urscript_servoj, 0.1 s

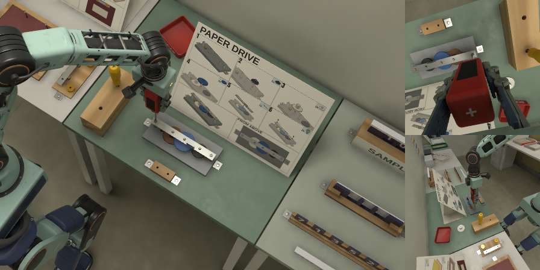R joints 27 19 -6 108 3 52 -34, 413 -240 189, 2 0 -100, 1 100 0, 41. Torso joints 328. Base. Camera -175 -644 1746, 34 15 -93, 52 -85 6
servoj([0.4794, 0.3271, -0.0995, 1.8897, 0.0496, 0.9123, -0.5888])
rq_move(179)
set_torso([0.328])
set_base([0.000, 0.000, 0.0000])

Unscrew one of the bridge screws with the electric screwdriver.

servoj([0.4790, 0.3400, -0.0993, 1.8918, 0.0494, 0.9008, -0.5887])
rq_move(196)
